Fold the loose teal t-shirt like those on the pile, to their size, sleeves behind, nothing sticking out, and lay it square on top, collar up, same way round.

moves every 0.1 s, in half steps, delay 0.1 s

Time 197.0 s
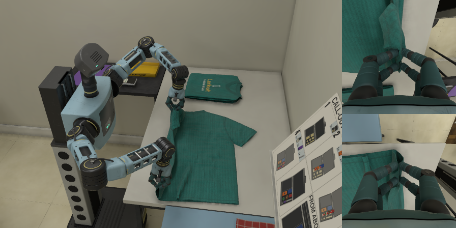C537 R477799517486599502402486514000t519491629i519506628m481508629r481492628e422734473 L495782634486599502402485515000t519510629i519493628m481492628r481508629e459724696

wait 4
B496500500
B484500500
B467500500
B453499500
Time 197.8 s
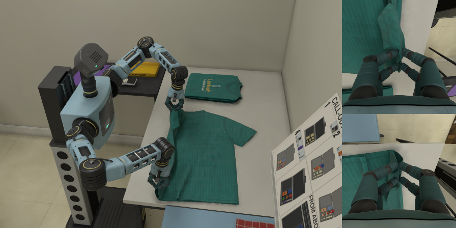C537 R475799517485599502402485514000t519491629i519506628m481508629r481492628e420734473 L492783634485599502402485515000t519510629i519493628m481492628r481508629e457724696

B447499500
B449499500
R503502498500500500500 B459500500
B475500500
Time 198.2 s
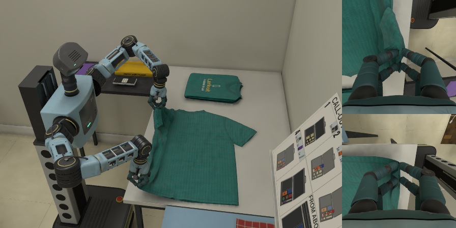C537 R452798520487599502402486514000t519491629i519506628m481508629r481492628e400734475 L469782637486599502402486515000t519510629i519493628m481492628r481508629e437724699

hold
Lm500531478
R504502499
hold
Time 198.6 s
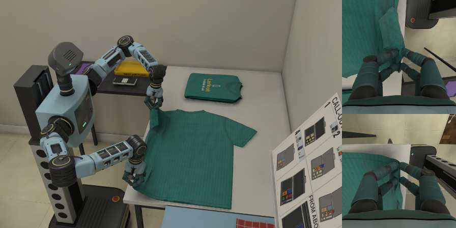C537 R449799521486599502402486514000t519491629i519506628m481508629r481492628e394734477 L467782638485599502402485515000t519510629i519493628m481492628r481508629e431724699

hold
hold
hold
hold
